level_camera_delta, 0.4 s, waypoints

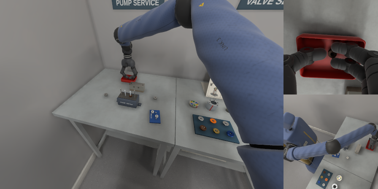R -106 464 767, 0 100 0, 97 0 -23, 7, tips 0 -20 165, 15 10 165, -15 11 159. Base. Head 3 40. Camera 479, 0 65 76, 100 0 0

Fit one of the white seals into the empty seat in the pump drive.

R500493500500500500503t500502494i500507495m500506502 B500500500 E501500
